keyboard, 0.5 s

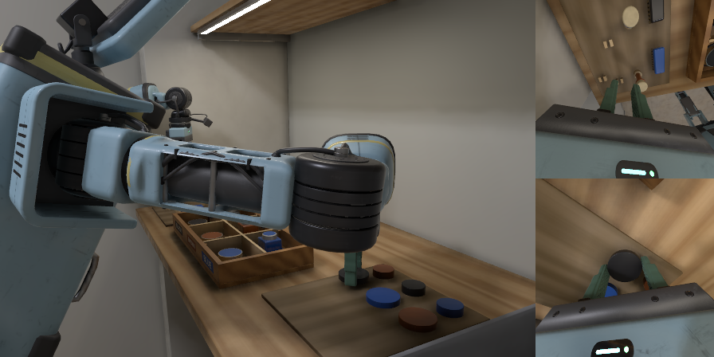R 150 329 731, -1 100 0, 34 0 94, 56. L -276 203 1299, -1 100 0, -3 0 -100, 24. Base. Camera 358, -1 19 98, 100 4 0

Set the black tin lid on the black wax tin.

R> a58 r45 w56 x11
